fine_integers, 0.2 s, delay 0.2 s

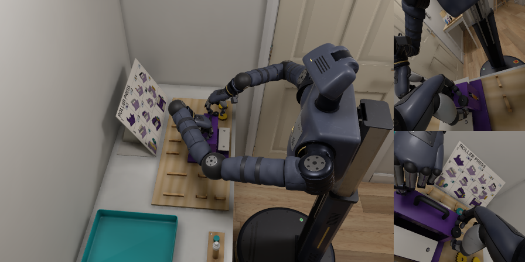R 453 -261 964, 0 1 -100, 100 -2 0, 33, tips 15 23 125, 24 71 126, 6 70 125, -10 40 66, -22 39 59. L 483 -88 966, 0 0 -100, 87 48 0, 18, tips 16 -23 125, 16 -70 126, 7 -43 69, -10 -40 61, -21 -39 55. Base. Camera 293 947 2147, 14 -67 -73, -98 -20 0
45319,-26107,96365,-22399,-21973,-61,3252,1513,2289,12475,2377,7059,12559,629,7024,12486,-964,3996,6599,-2163,3896,5922,48320,-8764,96581,15929,27035,27,1822,1592,-2326,12452,1551,-6956,12554,675,-4340,6854,-972,-3956,6057,-2141,-3925,5467,0,0,0

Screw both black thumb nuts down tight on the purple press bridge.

45298,-25930,96301,-17866,-25853,15,3251,1530,2283,12472,2372,7052,12560,626,7032,12482,-991,3998,6548,-2138,3902,5902,48273,-8756,96522,10123,29717,67,2083,1492,-2126,12452,1551,-7134,12553,576,-4330,7360,-967,-4077,6514,-2106,-3916,5919,-9,0,2
